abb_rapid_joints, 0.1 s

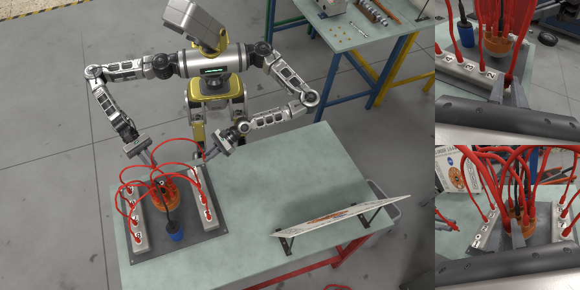R joints 71 92 -79 120 -75 20 -21, 472 -290 200, 73 53 -44, 59 -81 1, 14. L joints 77 35 -95 116 -140 26 40, 429 -76 140, 36 -82 -45, -92 -40 0, 14. Torso joints 374. Base. Camera 1141 -18 1275, -56 0 -83, 9 99 -7
T_ROB_R: MoveAbsJ [71.4,91.7,-79.3,120.4,-75.2,19.9,-21.1], vmax, fine, tool0;
T_ROB_R: g_MoveTo 14.2;
T_ROB_L: MoveAbsJ [77.1,34.9,-94.9,116.2,-140.0,25.5,39.7], vmax, fine, tool0;
T_ROB_L: g_MoveTo 14.1;
Set_torso [374.5];
Set_base [0.0,0.0,0.0];

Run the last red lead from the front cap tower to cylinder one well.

T_ROB_R: MoveAbsJ [70.8,87.2,-80.1,117.1,-80.0,17.9,-16.6], vmax, fine, tool0;
T_ROB_R: g_MoveTo 0.0;
T_ROB_L: MoveAbsJ [72.3,28.5,-92.7,110.1,-145.9,26.1,41.8], vmax, fine, tool0;
T_ROB_L: g_MoveTo 0.1;
